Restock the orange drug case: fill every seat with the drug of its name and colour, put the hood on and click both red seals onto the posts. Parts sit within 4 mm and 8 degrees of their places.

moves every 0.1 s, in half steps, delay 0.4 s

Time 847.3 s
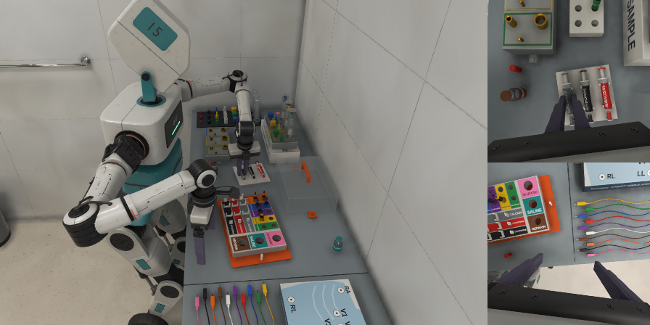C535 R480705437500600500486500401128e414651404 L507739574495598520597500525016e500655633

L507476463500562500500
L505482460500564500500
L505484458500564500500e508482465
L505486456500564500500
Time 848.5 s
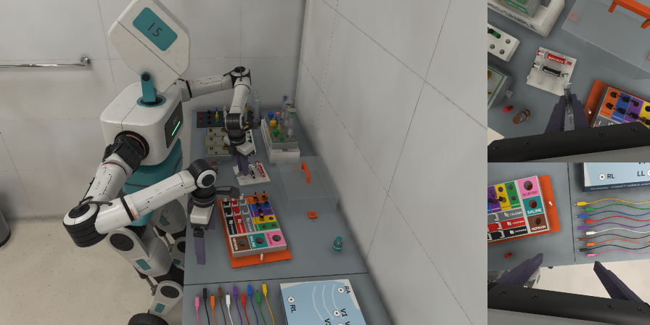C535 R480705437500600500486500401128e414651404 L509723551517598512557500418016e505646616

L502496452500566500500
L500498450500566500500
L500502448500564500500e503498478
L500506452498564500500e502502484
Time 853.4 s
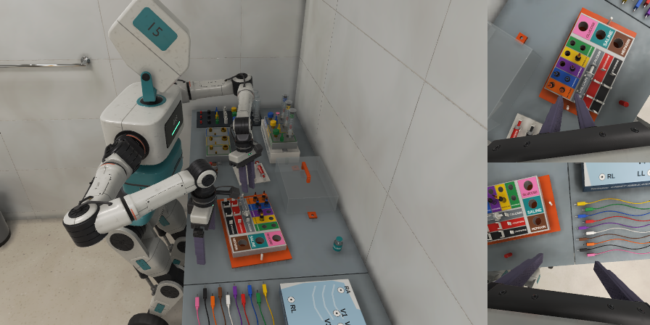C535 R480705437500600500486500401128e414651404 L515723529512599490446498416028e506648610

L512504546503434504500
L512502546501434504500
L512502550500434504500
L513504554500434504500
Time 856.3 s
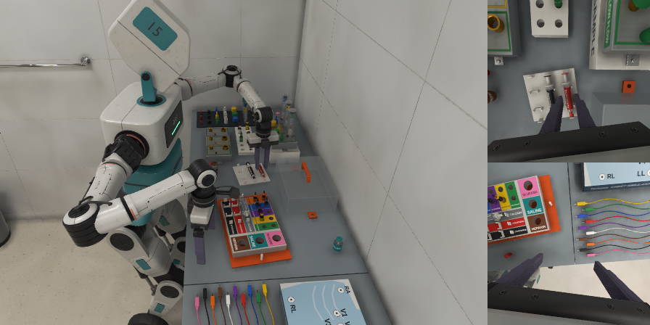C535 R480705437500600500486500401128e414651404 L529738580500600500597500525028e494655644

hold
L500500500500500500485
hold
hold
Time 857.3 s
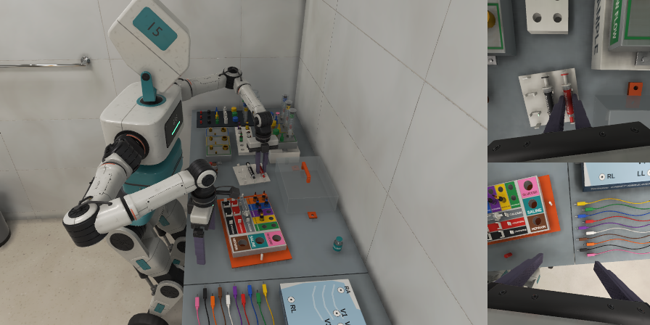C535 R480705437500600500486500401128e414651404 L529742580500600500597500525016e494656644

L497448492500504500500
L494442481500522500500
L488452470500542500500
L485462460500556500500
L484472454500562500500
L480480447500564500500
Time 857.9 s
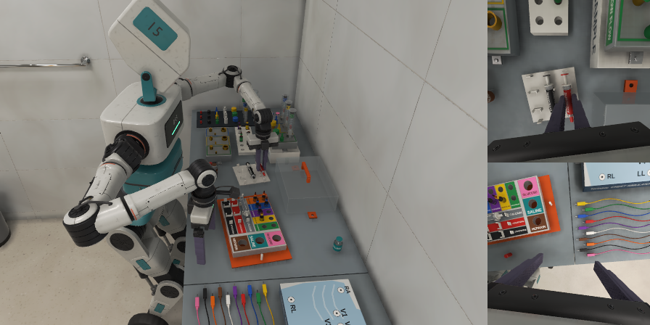C535 R480705437500600500486500401128e414651404 L528733577500600500598500517016e494652643

L478484447500566500500e519486462
L482488449500566500500
L484490454500564500500
L484494454500564502500
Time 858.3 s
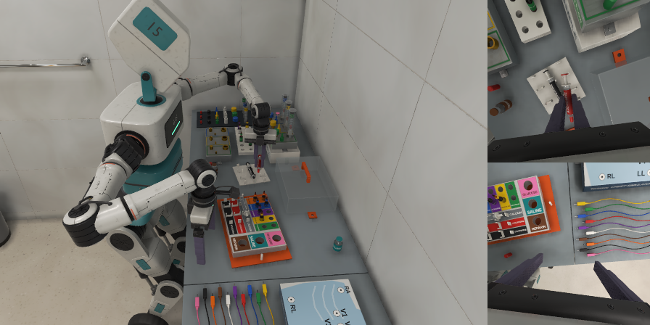C535 R480705437500600500486500401128e414651404 L524726567500600500596500472016e498650637

L482494453500564500500
L482494453500564500500
L482496453500564500500
L482496451500564500500
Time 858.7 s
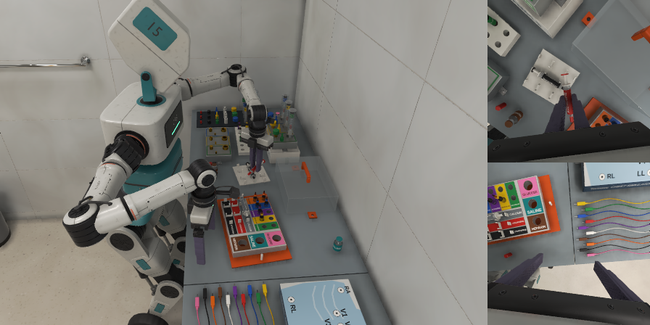C535 R480705437500600500486500401128e414651404 L521724558500600500575500434016e501648629

L482496451500564500500
L482496447500566500500
L481496445498566500500e508494451
L479498443498564500500
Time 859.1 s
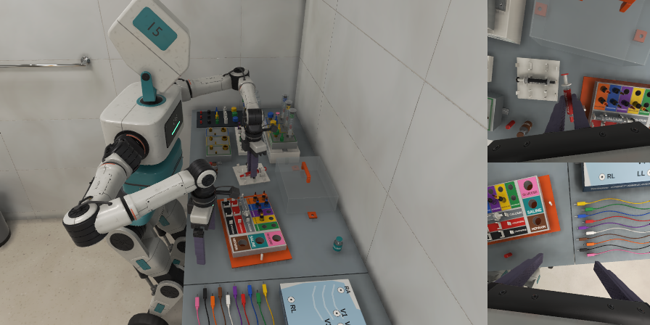C535 R480705437500600500486500401128e414651404 L516723546500600500529500404016e504649620

L479500443500564500500
L480504449500564500500
L483506456498564500500
L483508456498566500500
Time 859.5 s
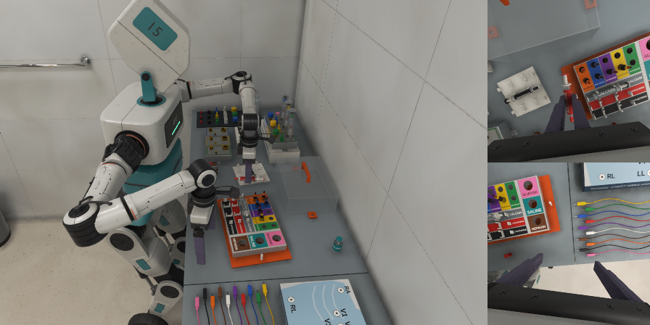C535 R480705437500600500486500401128e414651404 L512722536500600500485500401016e506648609

L484508454500566500500
L482510451500564500500
L484510454498564498500
L485512460498562498500
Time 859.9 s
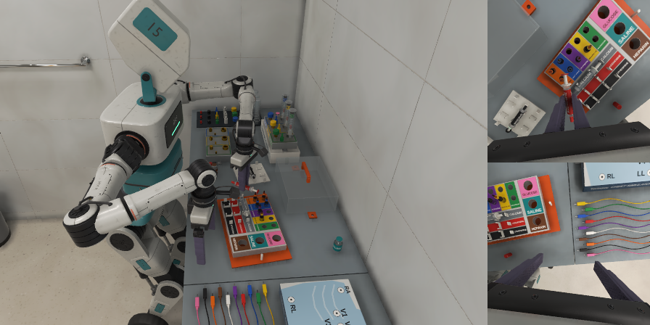C535 R480705437500600500486500401128e414651404 L508723525500600500440500420016e507650599

L488514466500556500500
L491522475500536500500
L492526481500514500500
L495518489
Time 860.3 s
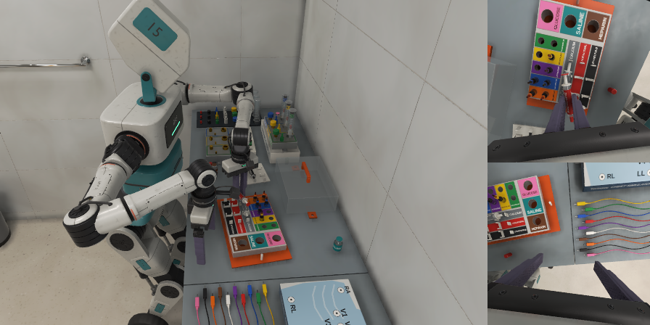C535 R480705437500600500486500401128e414651404 L504726514500600500407500464016e506653589

hold
L500500500498500500500
hold
L500500500500500500500
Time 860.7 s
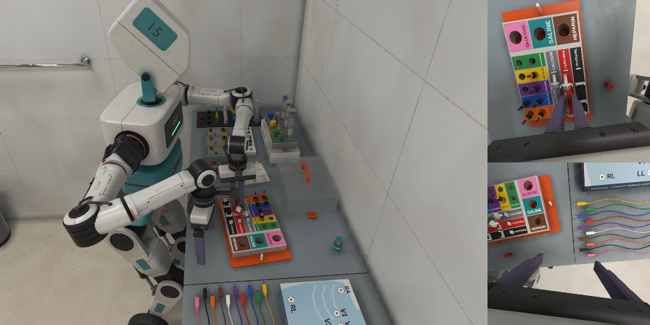C535 R480705437500600500486500401128e414651404 L502730509500600500402500480016e505655584

hold
L500506500502500496500
L500510500503500492500
L500516500
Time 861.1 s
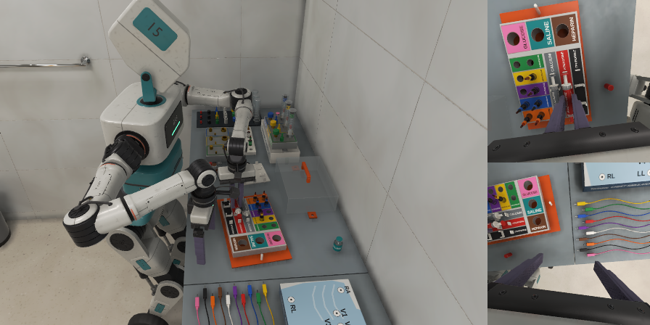C535 R480705437500600500486500401128e414651404 L502730509500600499402500480016e505655584

L500520500
L500516500
hold
hold
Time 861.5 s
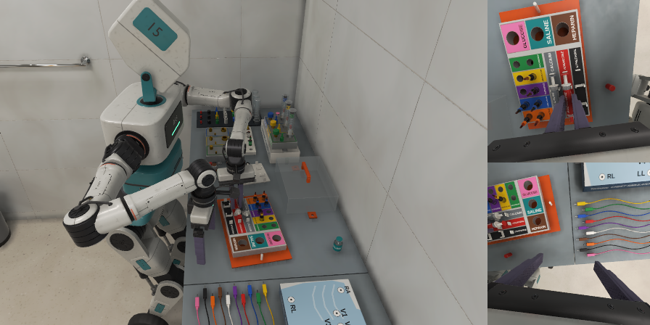C535 R480705437500600500486500401128e414651404 L502732509503600501402503480016e505656583

hold
hold
L502500500500500500505
hold
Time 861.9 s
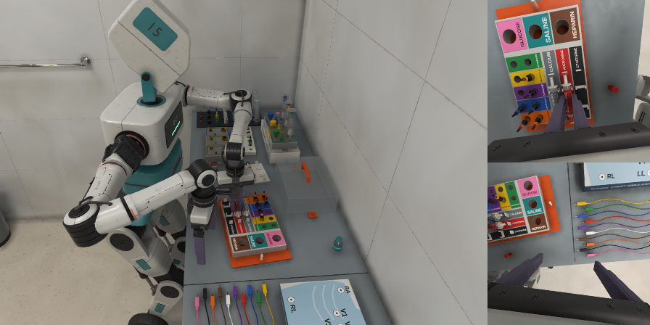C535 R480705437500600500486500401128e414651404 L502734509503600501402503480016e505657583

hold
hold
hold
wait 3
L498488500
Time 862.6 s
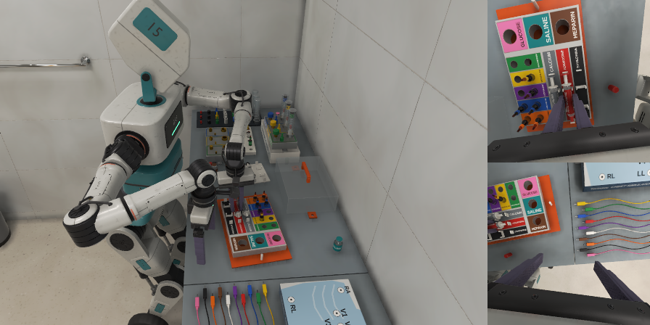C535 R480705437500600500486500401128e414651404 L502734509503600501402503480021e505657583

L498474502500500500507
L499456508500498504500
L502448518499490508500
L505462527497468506500
L506484533500446502500
L509496539500436500500
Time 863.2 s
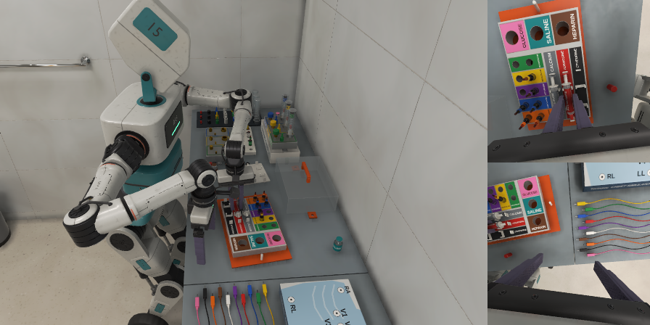C535 R480705437500600500486500401128e414651404 L502729510502600501402502479028e505654584

L512500546500434500500
L512502548500432500500e503490545
L512502548502432500500e501488544
L510502548502434500500
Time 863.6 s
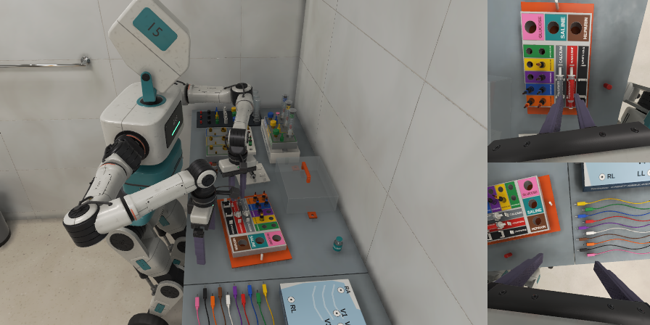C535 R480705437500600500486500401128e414651404 L503724516500600500412500452028e506652592

L510502548500434502500
L510502546500434502500
L511502544500434500500
L511500542500434500500
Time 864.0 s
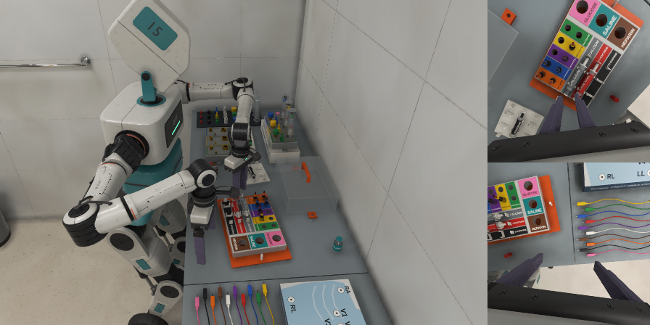C535 R480705437500600500486500401128e414651404 L506724528500600500452500412028e507650602

L511500542502434500500
L510502548502434500500
L513502556500434500500
L513502558500434500500e485494553
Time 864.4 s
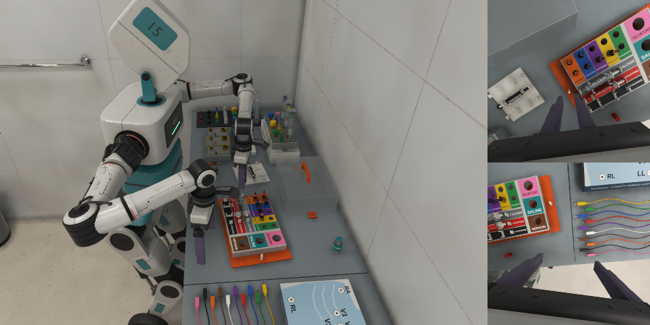C535 R480705437500600500486500401128e414651404 L508724536500600499495499400028e506650613

L513502554500434500500e484492548
L514504552500434500500e482494546
L511508554500434502500
L511510554500434500500
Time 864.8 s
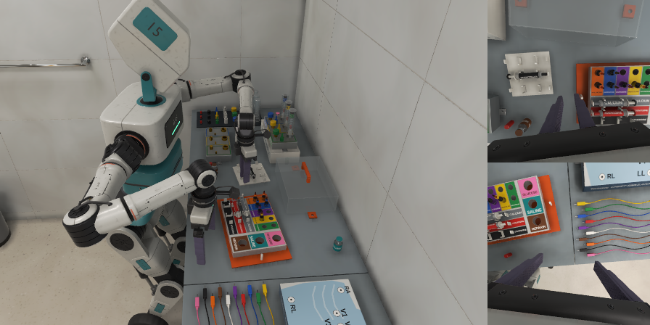C535 R480705437500600500486500401128e414651404 L511725549500600500550500413028e503649623

L512514552502434500500
L512516548502434500500
L511516544500434500500
L511518544500436500500
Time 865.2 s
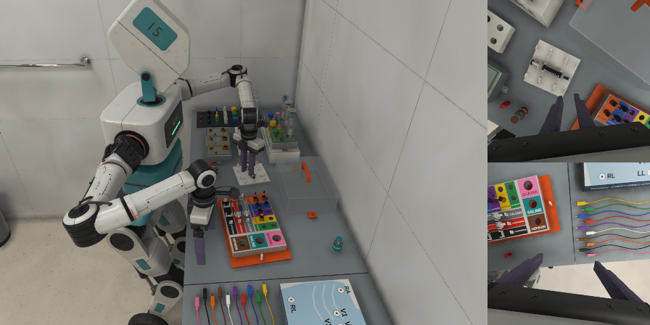C535 R480705437500600500486500401128e414651404 L514726561500600499586499449028e499649634

L509518543500440500500
L508516535500450500500
L507512525500464500500
L504506513500482500500
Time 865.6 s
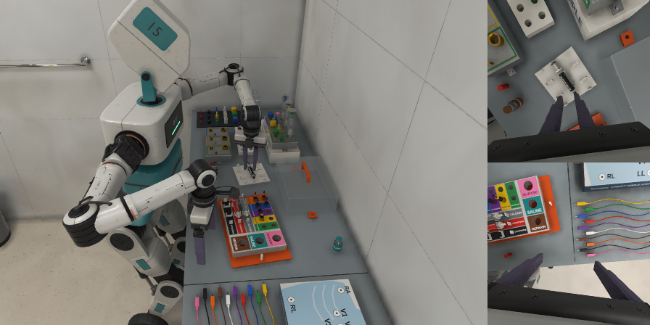C535 R480705437500600500486500401128e414651404 L516729570500600500600500490028e495651642

hold
hold
L498512500
L498524500e502502496
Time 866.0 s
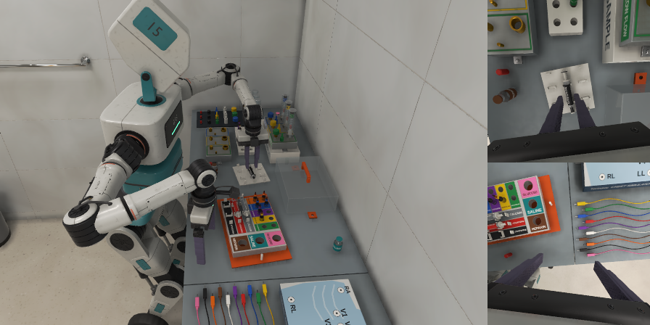C535 R480705437500600500486500401128e414651404 L518732577500600499597500524028e492653647

L498528500
L500526500
L500526500502498500500
L500522500
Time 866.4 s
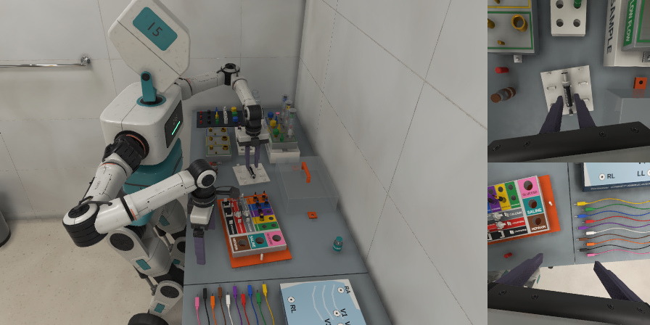C535 R480705437500600500486500401128e414651404 L518734577500600499597500524028e492653646

L500512498500500500500
L500504500
hold
L500500500500500500485
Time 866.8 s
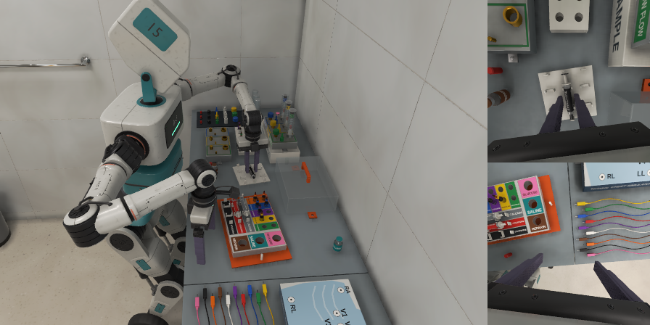C535 R480705437500600500486500401128e414651404 L518740577500600500597500525028e493655645

hold
hold
hold
hold
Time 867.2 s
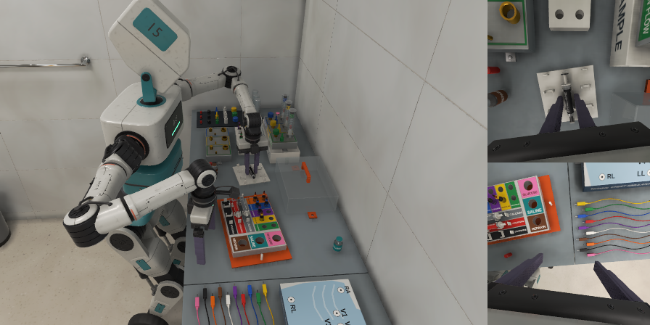C535 R480705437500600500486500401128e414651404 L518741577500600500597500525028e493656645

hold
L498474498
L497450492500504500500
L494444481500522500500
L490452469500542500500
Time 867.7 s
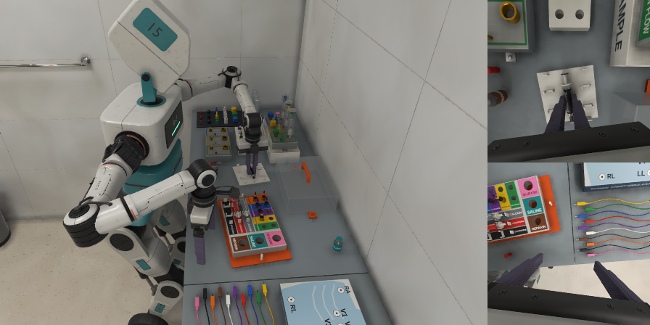C535 R480705437500600500486500401128e414651404 L518741577500600500597500525016e493656645

L487464462500554500500
L483474456500562500500
L484480452500564500500e521482462
L484482450500564500500e521484458
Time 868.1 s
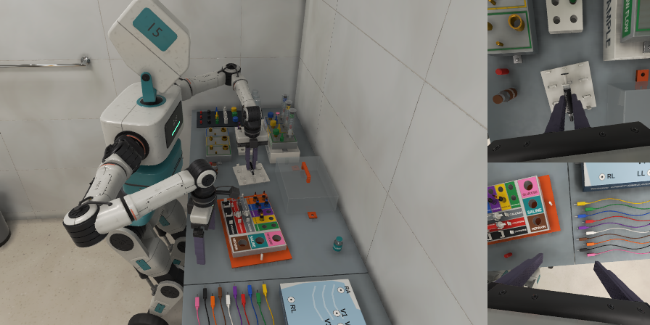C535 R480705437500600500486500401128e414651404 L516729571500600500600500503016e494651643

L484486450500564500500
L484492452500566500500
L484494454500566500500
L484494454500564502500
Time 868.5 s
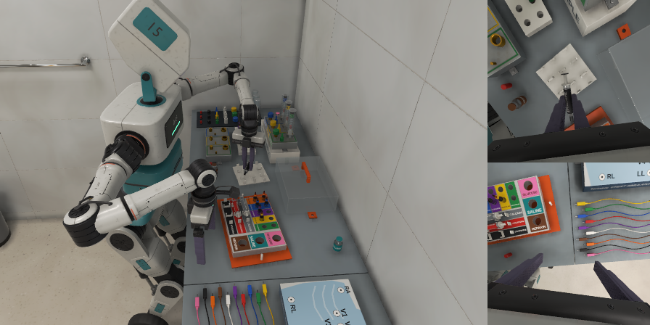C535 R480705437500600500486500401128e414651404 L512725561500600500590500456016e498648635

L486494454500564500500
L486494454498566500500
L484496452498566500500
L484496450500564500500
